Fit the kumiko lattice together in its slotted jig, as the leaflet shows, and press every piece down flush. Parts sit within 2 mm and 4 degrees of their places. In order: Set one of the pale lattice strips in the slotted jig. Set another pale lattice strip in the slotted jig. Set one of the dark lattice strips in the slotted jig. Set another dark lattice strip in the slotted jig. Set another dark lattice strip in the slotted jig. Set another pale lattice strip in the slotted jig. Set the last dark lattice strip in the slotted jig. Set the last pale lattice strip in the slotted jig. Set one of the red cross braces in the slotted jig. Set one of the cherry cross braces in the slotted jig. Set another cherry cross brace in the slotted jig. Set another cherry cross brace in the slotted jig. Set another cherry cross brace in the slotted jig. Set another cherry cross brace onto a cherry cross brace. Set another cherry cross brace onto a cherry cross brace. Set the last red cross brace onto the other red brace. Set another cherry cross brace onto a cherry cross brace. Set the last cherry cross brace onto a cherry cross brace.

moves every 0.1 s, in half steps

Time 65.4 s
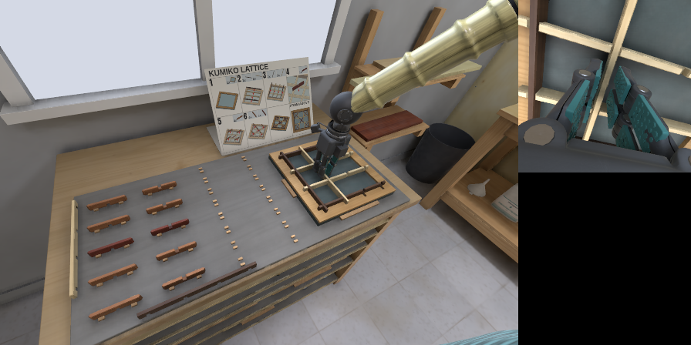C546 R563639393499600500590501545019e636492358

R489454486500496500500
R472456471500486500512e502480483
R449474445501474498500e478484496
R428492424501464498500e451484505
R415498411500458500500e434484507
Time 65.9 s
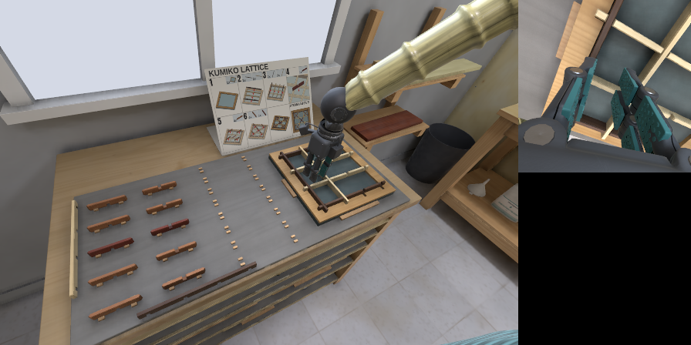C546 R551631379500600500577500563031e632486355

R412498403497454501500e424486509
R411498400497452501500e418488508
R409500401500452500500e413492508
R409500401499452502500e410494506
R410500399497452501500e405496502
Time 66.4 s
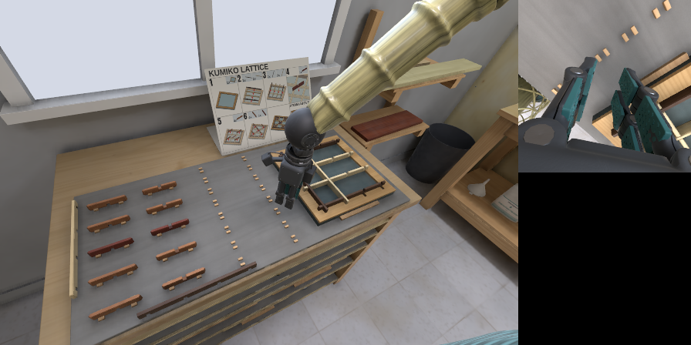C546 R527631352500600500543500590031e608482357

R409500401499454502500e402498500
R409500401499454502500e401502497
R409500401499452502500e400504495
R409500401497452501500e397508491
R409500401497452501500e397512487
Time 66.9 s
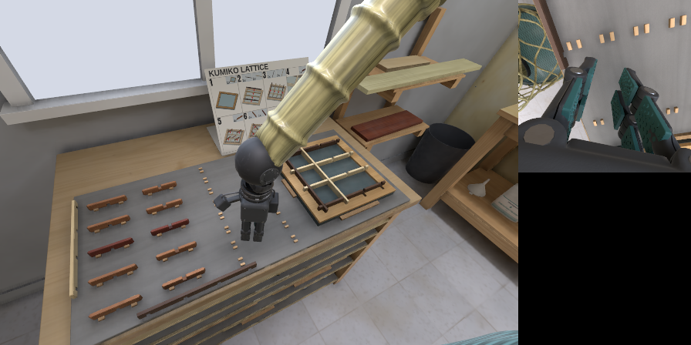C546 R503631325501600500500500600031e579482354

R409500401499454502500e398516485
R410500402499454502500e400520481
R415504406497456501500e405522480
R423510417497460501500e411526480
R442510437499470502500e433524487
